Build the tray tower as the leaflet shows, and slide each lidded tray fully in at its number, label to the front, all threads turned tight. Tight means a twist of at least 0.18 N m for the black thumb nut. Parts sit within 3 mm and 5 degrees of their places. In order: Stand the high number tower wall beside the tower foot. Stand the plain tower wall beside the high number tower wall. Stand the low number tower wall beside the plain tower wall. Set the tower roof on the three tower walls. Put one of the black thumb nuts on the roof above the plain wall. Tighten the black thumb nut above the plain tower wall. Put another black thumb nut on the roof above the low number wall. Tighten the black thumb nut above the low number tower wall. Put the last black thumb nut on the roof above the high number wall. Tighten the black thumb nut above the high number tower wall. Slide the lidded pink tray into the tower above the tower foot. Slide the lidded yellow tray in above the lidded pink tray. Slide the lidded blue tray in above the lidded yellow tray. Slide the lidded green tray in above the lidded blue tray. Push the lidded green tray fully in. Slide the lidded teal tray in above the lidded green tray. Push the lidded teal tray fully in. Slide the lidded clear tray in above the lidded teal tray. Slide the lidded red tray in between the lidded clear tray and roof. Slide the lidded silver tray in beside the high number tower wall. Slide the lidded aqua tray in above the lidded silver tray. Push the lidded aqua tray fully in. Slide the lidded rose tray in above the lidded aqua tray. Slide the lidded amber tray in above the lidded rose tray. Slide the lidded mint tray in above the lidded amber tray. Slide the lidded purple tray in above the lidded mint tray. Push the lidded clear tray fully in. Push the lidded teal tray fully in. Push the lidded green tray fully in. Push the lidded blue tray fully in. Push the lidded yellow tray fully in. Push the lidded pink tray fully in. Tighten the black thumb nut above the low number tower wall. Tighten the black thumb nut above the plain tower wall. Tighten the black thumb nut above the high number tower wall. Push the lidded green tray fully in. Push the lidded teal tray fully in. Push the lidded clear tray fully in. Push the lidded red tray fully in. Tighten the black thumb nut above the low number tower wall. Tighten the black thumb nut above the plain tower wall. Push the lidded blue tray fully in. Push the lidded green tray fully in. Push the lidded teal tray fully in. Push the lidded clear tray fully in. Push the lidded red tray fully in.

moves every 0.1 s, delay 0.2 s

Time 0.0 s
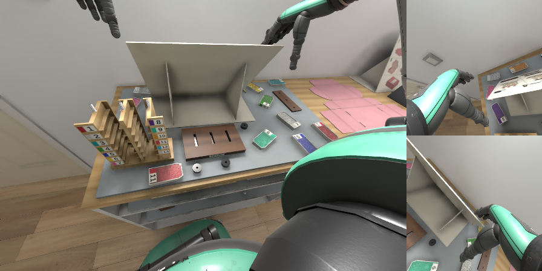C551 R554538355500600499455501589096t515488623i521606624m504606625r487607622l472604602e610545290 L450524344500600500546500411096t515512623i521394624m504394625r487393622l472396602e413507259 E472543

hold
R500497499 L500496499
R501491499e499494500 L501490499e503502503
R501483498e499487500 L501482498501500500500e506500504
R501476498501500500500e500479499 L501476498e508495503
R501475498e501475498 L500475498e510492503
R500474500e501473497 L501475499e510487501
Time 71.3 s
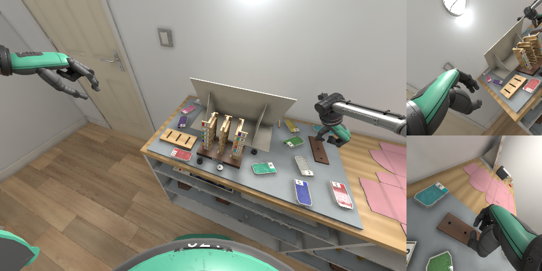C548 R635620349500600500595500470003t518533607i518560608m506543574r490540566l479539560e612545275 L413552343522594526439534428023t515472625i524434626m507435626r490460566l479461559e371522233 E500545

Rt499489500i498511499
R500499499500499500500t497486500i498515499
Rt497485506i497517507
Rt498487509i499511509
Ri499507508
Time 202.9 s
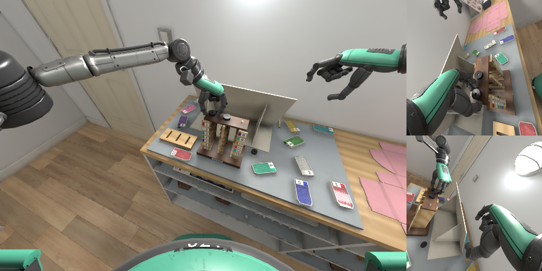C548 R582552343478594526439466572041t515509617i515586618m506544575r490540566l478539559e627533234 L506579353498600500403498477033t514477624i524429625m506429625r490460566l479461559e416526299 E500545

L500499500500459500500
L501500500500459500500t500496500i500504500m500505500e513492503
L501499500500454500500t500497500i500504500m500505500e517505508
L500499501500447500500t500497500i500504500m500505500
L500499501501456500500t500497500i500504500m500506500
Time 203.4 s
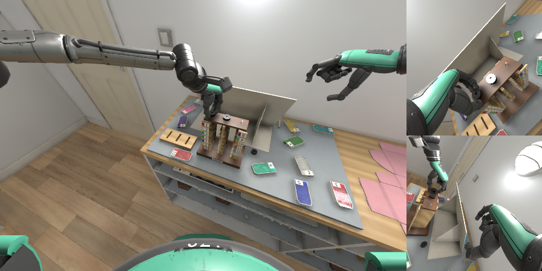C548 R582552343478594526439466572041t515509617i515586618m506544575r490540566l478539559e627533234 L506579352499600500446500416025t515473624i524433625m506434625r490460566l478461560e417513297 E500545

L501499500501477500500t501499500i499500500m500501499
L500500499500506500500t502494498i499501499m500502498r500500499l500499499e496500499
L499501499499535501500t503489497i499503499m500504498r500500497l501500497
L499500500499549500500t502489497i499505499m500505498l501499497e467510492
L499500500500548500500i499506499r500500497
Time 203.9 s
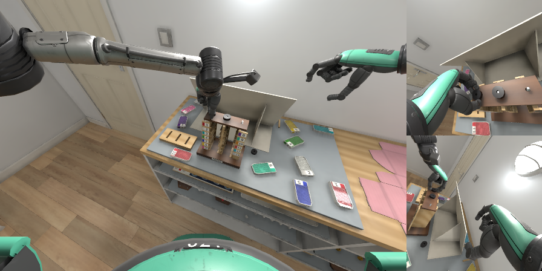C548 R582552343478594526439466572041t515509617i515586618m506544575r490540566l478539559e626533234 L506579352500600500495500400021t514472624i524435625m506437625r490460566l478461559e425513300 E500545

L500499500500545500500t499491498i499507498r500500497l501499497
L501499500499543500500
L501500500499543499500r500500497
L500499500500544499500i500506499r500499497l500500498e504522505
L500499500500547500500
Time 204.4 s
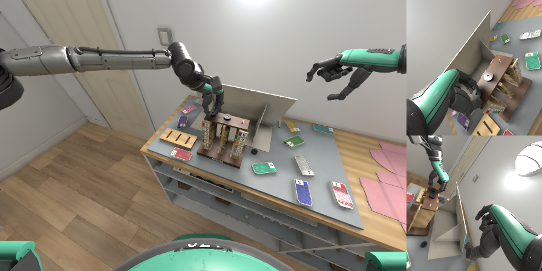C548 R582552343478594526439466572041t515509617i515586618m506544575r490540566l478539559e627533234 L506579352499600500422499438019t516470624i523435625m506438625r490460561l479460555e414521297 E500545

L500499500500550500500
L500500500500553500500i499506498r500499498l500499498e540517513
L500500500500556500500
L501499500500551500500
L500499500500543500500t499491497r499499499l500499499
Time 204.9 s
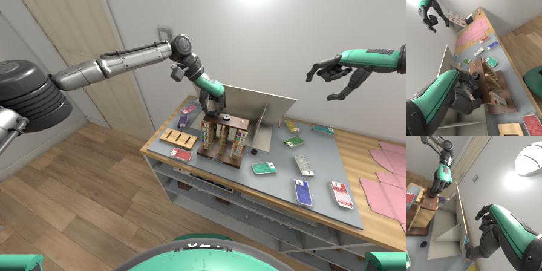C548 R582552343478594526439466572041t515509617i515586618m506544575r490540566l478539559e627533234 L506579353500600500405500532018t516470624i524435625m506438625r490459558l479459552e431534304 E500545

L499500500501538501500t499492498m500503499
L499499500501527501500t500496499i500503499m500501499r500499500
L499498499t500501500i500499500m500499500r501501501l500501500
hold
L498499501500500501500t500502500i500498500m500498500
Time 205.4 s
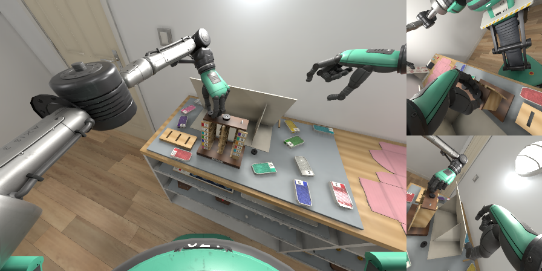C548 R582552343478594526439466572041t515509617i515586618m506544575r490540566l478539559e627533234 L506579352501600500445501584019t515470624i524435625m506438625r490458556l478458551e455533304 E500545

Lt500502500i500498500m500498500
Lt500504500i500496500m500496500
Lt500504500m500493500r500501502l500500501
Lt500504500m500493500r499501506l501501505
Lm500496500l501501504
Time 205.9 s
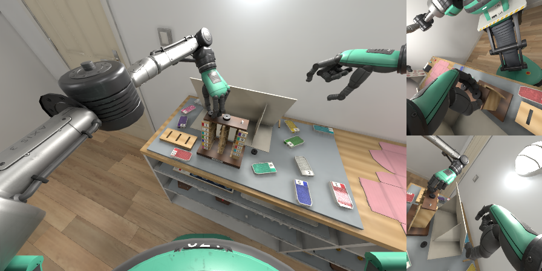C548 R582552343478594526439466572041t515509617i515586618m506544575r490540566l478539559e627533234 L506579353500600500445500584025t515473624i524432625m506434625r491459557l478459551e457533304 E500545

Ll501502504
L499500500501489500500m500501500r500500502l501502503
L500500500501474500500r500500502e450500506
L498499499500465500500r500500502l500500502
L498499499500457499500r500500502
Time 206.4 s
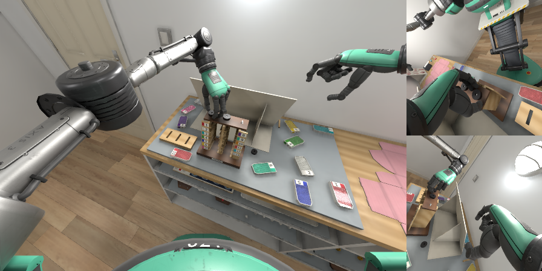C548 R582552343478594526439466572041t515509617i515586618m506544575r490540566l478539559e626533234 L506579353500600501441499580033t515477624i524429625m506428625r490460563l479461556e453534304 E500545

L499500499500449499500e437497491
L500500499500445499500l500499501
L501499498501446499500e456479486
L501499498501450498500e469469486
L500500499500454498500
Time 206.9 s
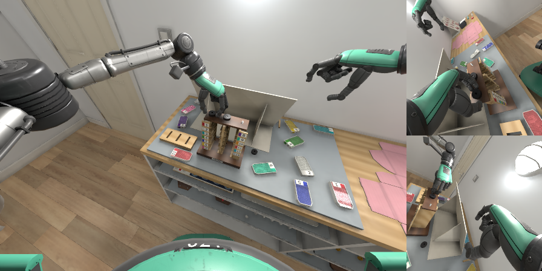C548 R582552343478594526439466572041t515509617i515586618m506544575r490540566l478539559e627533234 L506579353498600500401498511033t515477624i524429625m506429625r490460566l479461559e423532302 E500545

L500500499500458499500
L500501499500459500500t500496500i500505500m500504500
L501499500501458500500
L501499500501458500500i500505500m500505500e512494503
L501499500500453499500t500497500i500505500m500505500
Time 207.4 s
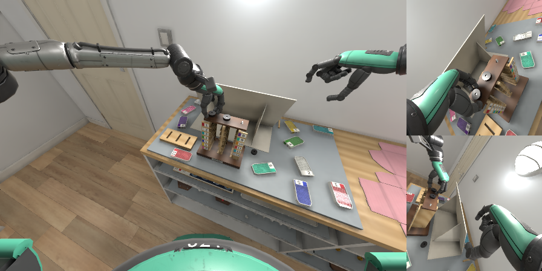C548 R582553343478594526439466572041t515509617i515586618m506544575r490540566l478539559e627533234 L506579353499600500426499433031t515476624i524430625m506430625r490460566l479461559e415516297 E500545

L499500501500447499500i500505500
L500499501501460500500t500497501i499500500m500505500
Lt500502500m500505500
L500500499500512501500i500498500m500505500
L499501499499539501500t501495499i500505499m500501499
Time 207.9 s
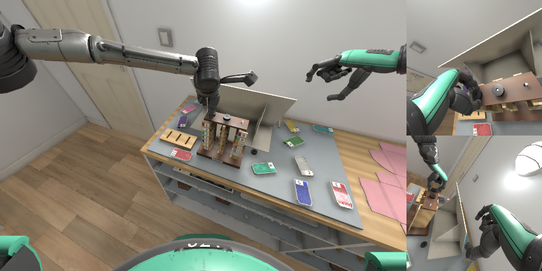C548 R582552343478594526439466572041t515509617i515586618m506544575r490540566l478539559e627533234 L506579353500600500498500400022t514473624i524436626m506437625r490460566l479461559e426512299 E500545

L499500500499550500500t501489498i500507499m500501499r500499498l500500498
L499500500499548499500t501487497i499508498m500502498r500500497l501500497e474514494
L500499500500544499500m500504498
L501499500500543500500i499508498r500500497l501499497
L500499500500543500500i499509498r500500497
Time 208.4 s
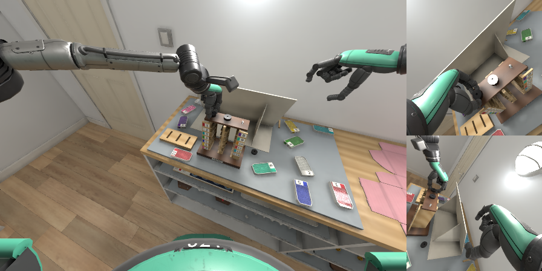C548 R582552343478594526439466572041t515509617i515586618m506544575r490540566l478539559e627533234 L506579352499600500442499419018t515471624i524436626m506439625r490459564l479461558e416517297 E500545

L500499500499544499500l500500498e508522507
L499500500500547500500r500500497l500500498
L500499500500550500500
L500499500500554500500r500499497l500499498
L500500500500556500500
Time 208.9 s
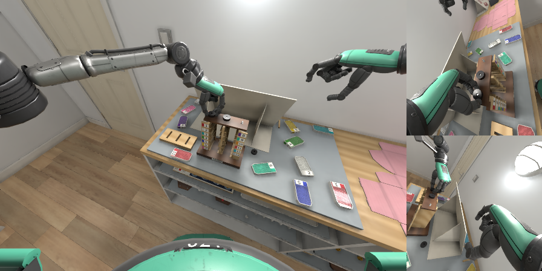C548 R582552343478594526439466572041t515509617i515586618m506544575r490540566l478539559e627533234 L506579353499600500401499486018t515471624i524437626m506440624r490460560l479460554e417529300 E500545

L500500500500550500500e561500509
L500499500500542501500m500503499r500499498l500499499
L499499501501537501500
L499499500501524501500
Lr499499499
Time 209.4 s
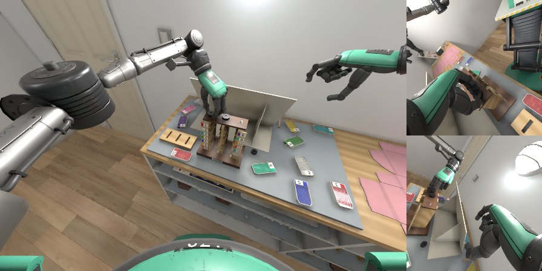C548 R582553343478594526439466572041t515509617i515586618m506544575r490540566l478539559e627533234 L506579352500600500429500571018t515471624i524437626m506440624r490459557l478459552e445533305 E500545

Lt501491498i499508497m500502499r499498499
L498499500500500501500t501493499i499507498m500501500
Lr500499500
L500499500
Lt501492498
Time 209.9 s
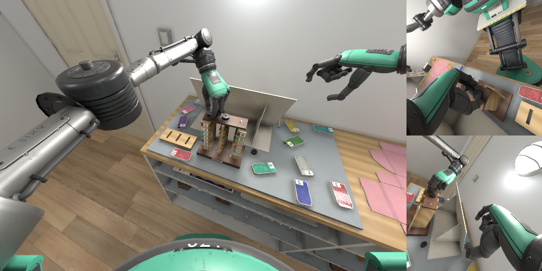C548 R582552343478594526439466572041t515509617i515586618m506544575r490540566l478539559e627533234 L506579352500600500446500584018t515472624i524437626m506440624r490457556l478458551e456533304 E500545

hold
Lt501494498i499505498
Lt500498500i499502500m500501500
Lt500501500i500499500m500499500
Lt500501500i500499500
Lt500502500i500498500m500498500
L499499500t500502500i500498500m500497500
Lt500505500i500494500m500493500r500501501l500500501
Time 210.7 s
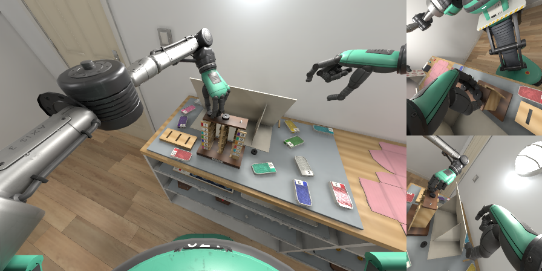C548 R582552343478594526439466572041t515509617i515586618m506544575r490540566l478539559e627533234 L506579353500600500446500584021t515473624i524435626m506439625r490457556l478458551e457533304 E500545

Li500494499m500490500r500502503l501502503
Lt500502500m500490500r500503504l501503503
Li500499500m500495500r500501506l501503504
L500500500500498500500m500500501r500501504l500501505
L500500500500486500500m500502500l500499504
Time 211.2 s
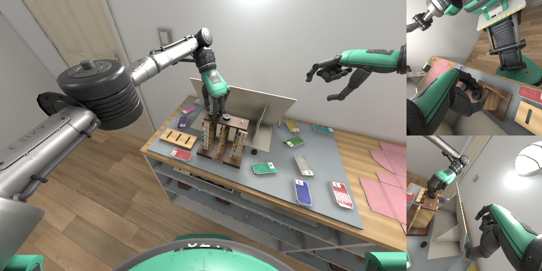C548 R582552343478594526439466572041t515509617i515586618m506544575r490540566l478539559e627533234 L506579353499600500446500584035t514478624i524429625m506427625r490459559l479461554e457533304 E500545

L500500500500472500500m500502500r500500502l500499503
L499499499500464499500r500500502e440501501
L499499499501456499500r500500502
L499500499501447499500r500500502
L500499499501445499500e444488486
